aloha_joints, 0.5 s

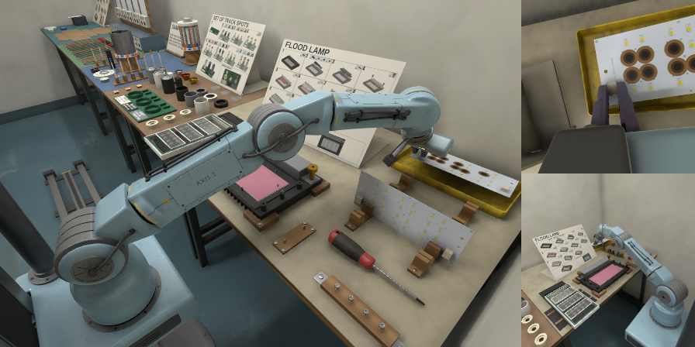R joints 15 63 -16 36 18 60 -52, 836 -226 61, 58 3 -81, 6 -100 1, 12. Torso joints 337. Base. Camera 99 -479 499, 48 63 -61, 78 -63 -3
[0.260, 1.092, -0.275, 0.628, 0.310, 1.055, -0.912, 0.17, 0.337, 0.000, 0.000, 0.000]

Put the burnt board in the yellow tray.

[0.253, 1.081, -0.250, 0.736, 0.348, 0.943, -0.916, 0.00, 0.337, 0.000, 0.000, 0.000]
